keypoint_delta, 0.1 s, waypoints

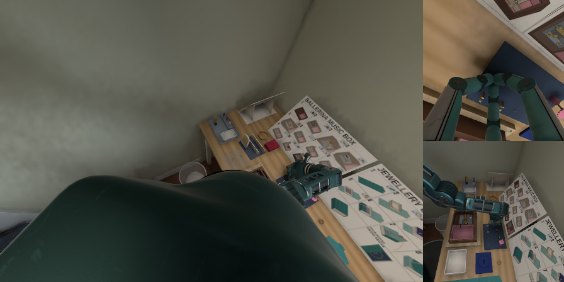R 450 797 211, 2 100 1, 48 0 -88, 1, tips 0 -9 151, 7 4 151, -9 5 151. Base. Camera 1607, 0 88 48, 100 0 0

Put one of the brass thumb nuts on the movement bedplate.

R456466482557490527553490535t500511494i484491489m515491490 B500500500
